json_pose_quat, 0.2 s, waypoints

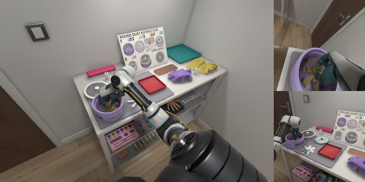R 498 -317 864, 0 -1 -100, 72 69 -1, 17, tips 15 31 124, 23 63 125, 6 64 125, -10 41 58, -21 40 53. Base. Head -47 42. Camera 74 -66 1425, 47 -54 -69, -73 -68 4
{"arm": {"position": [0.498, -0.317, 0.864], "rotation": [0.001, 0.392, 0.920, -0.006], "gripper": 0.017, "thumb": [0.015, 0.031, 0.124], "index": [0.023, 0.063, 0.125], "middle": [0.006, 0.064, 0.125], "ring": [-0.010, 0.041, 0.058], "little": [-0.021, 0.040, 0.053]}, "base": [0.000, 0.000, 0.000], "head": [-0.817, 0.728]}

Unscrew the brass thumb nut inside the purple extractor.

{"arm": {"position": [0.500, -0.317, 0.865], "rotation": [0.003, 0.190, 0.982, -0.001], "gripper": 0.002, "thumb": [0.015, 0.047, 0.119], "index": [0.022, 0.055, 0.123], "middle": [0.006, 0.056, 0.122], "little": [-0.021, 0.041, 0.052]}, "head": [-0.814, 0.728]}
